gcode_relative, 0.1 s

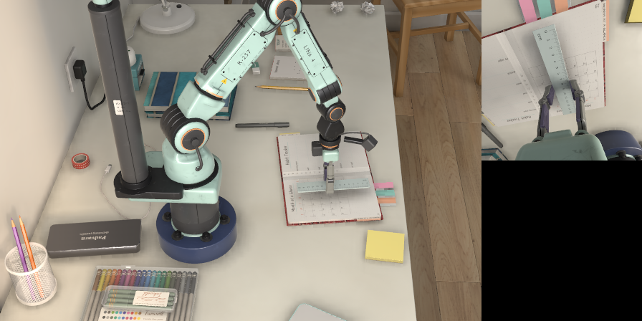R 132 -277 46, 0 -1 -100, -99 -14 0, 29. Camera -1099 -250 1161, 75 10 -65, 9 -99 -5

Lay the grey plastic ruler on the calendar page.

G91 G1 X-0.9 Y0.1 Z-5.2 A0.0 B0.0 C0.0 S0.3
